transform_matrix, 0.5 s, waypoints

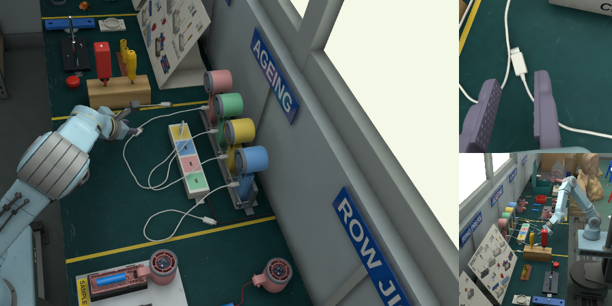R 497 352 69, 67 37 -65, 47 -88 -2, 33. Base. Camera 365 -483 1033, 31 56 -77, 94 -30 16
matrix: 0.579 0.468 0.667 0.497 0.293 -0.883 0.366 0.352 0.761 -0.016 -0.649 0.069; gripper: 0.033
base: 0.000 0.000 0.000

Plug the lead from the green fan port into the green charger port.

matrix: 0.577 0.476 0.664 0.520 0.298 -0.879 0.372 0.381 0.761 -0.017 -0.649 0.030; gripper: 0.025
